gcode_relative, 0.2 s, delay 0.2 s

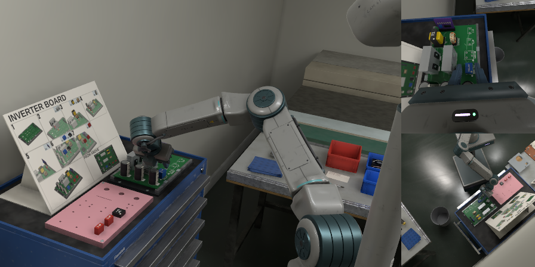R 706 -137 59, 28 -62 -73, -92 -40 -1, 30. Camera -254 813 723, 60 -71 -38, -73 -67 9

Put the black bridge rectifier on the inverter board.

G91 G1 X-7.2 Y20.6 Z1.2 A-0.5 B0.1 C8.2 S39.8
